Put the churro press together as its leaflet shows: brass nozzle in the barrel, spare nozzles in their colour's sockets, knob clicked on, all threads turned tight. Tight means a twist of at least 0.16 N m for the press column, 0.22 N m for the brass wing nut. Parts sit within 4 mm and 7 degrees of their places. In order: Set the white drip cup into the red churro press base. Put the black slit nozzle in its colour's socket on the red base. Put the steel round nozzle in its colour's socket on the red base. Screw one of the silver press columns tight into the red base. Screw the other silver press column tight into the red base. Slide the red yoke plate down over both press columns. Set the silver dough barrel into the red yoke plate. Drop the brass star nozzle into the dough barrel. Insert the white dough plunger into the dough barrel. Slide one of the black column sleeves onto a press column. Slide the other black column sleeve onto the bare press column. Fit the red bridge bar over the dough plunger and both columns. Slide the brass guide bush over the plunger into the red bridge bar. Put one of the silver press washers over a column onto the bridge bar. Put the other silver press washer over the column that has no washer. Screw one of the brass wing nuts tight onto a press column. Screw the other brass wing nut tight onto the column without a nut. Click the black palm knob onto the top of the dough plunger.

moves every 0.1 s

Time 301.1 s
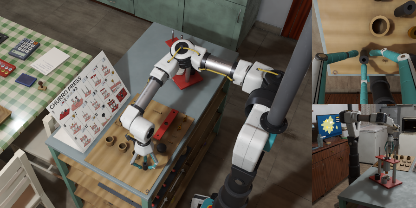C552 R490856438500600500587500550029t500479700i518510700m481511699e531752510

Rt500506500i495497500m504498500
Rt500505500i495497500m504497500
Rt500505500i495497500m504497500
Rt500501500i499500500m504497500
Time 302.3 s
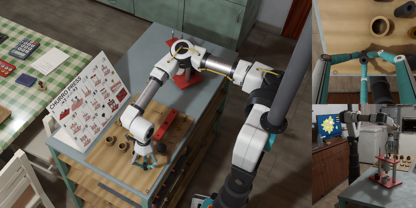C552 R490856438500600500587500550016t500486699i512508700m487508699e531752510

R501481499
R502470504
R503465513
R507465529
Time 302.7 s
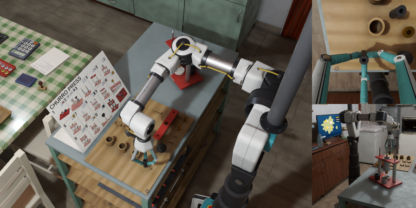C552 R490848439500600500587500550016t500486699i512508700m487508699e533747512

R510467545
R514471558
R515473564i491492496m508494497
R516475565e547483548
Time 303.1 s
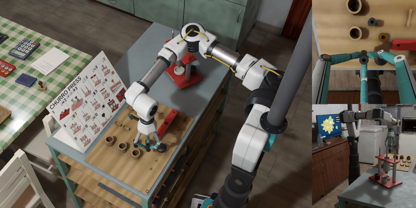C552 R494838456500600500587500549016t500486700i512507700m487508699e544741526

R516475565e548483543
R515475565
R515476565
R515476565
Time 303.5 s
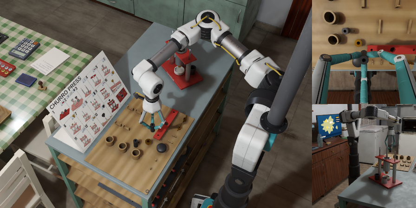C552 R499831478500600500587500549016t500486700i512507700m486508699e560736539

R515476566
R515475566
R515475565e552492524
R515475565
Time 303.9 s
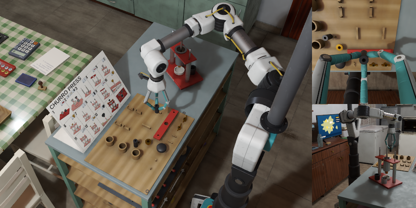C552 R504823500500600500587500550016t500486700i512507700m486508699e576734548

R516475565501500500500
R516476565
R515475565
R515475565
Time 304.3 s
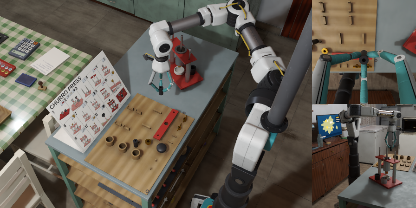C552 R509815522500600500587500550016t500486700i512507700m486508699e591733553

R515475565
R515475565e531496505
R515475565
R515475566
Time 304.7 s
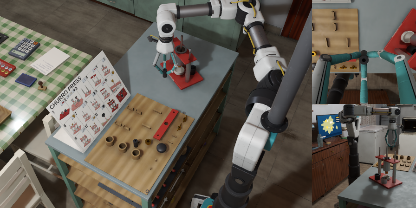C552 R514808543500600500587500550016t500486700i512507700m486508699e602732555

R515475566
R516475566
R516475565
R516475565
